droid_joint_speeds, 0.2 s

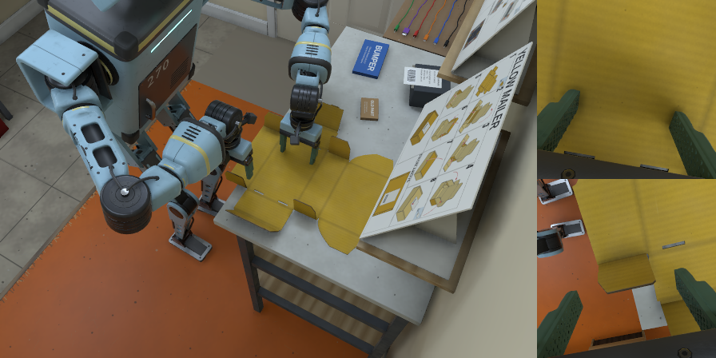R joints 100 37 -96 125 77 -85 -1, 360 -121 914, 1 0 -100, 100 0 1, 90. L joints 96 23 -100 92 80 -66 -19, 470 50 836, 0 -17 -99, -100 0 0, 88. Torso joints 463. Base. Camera 825 -667 1951, -29 45 -84, 87 49 -4

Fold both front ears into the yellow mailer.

[-0.02, 0.00, -0.01, -0.01, -0.03, 0.01, 0.00, 0.18, 0.00, 0.00, 0.00, 0.00, 0.00, 0.00, 0.00, 0.20, 0.000, 0.000, 0.000, 0.00]
